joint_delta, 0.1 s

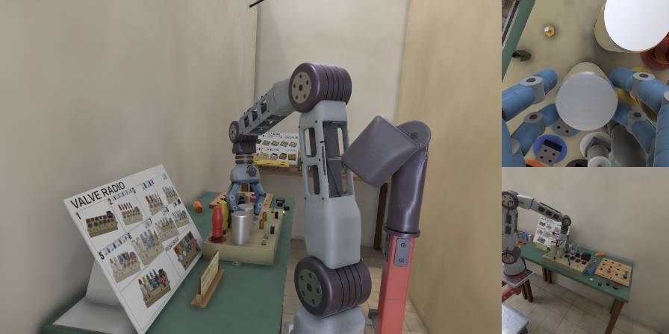R joints 52 7 109 2 76 -83, 570 -307 105, -10 18 -98, 87 50 0, 46, tips 19 -32 146, 18 30 146, -18 30 146, -18 -32 146. Torso joints 217. Base. Camera 403 678 426, 15 -97 -18, -99 -16 4

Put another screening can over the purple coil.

R500500499500501500506t500498500i500504500m500504500r500497500 B500500500
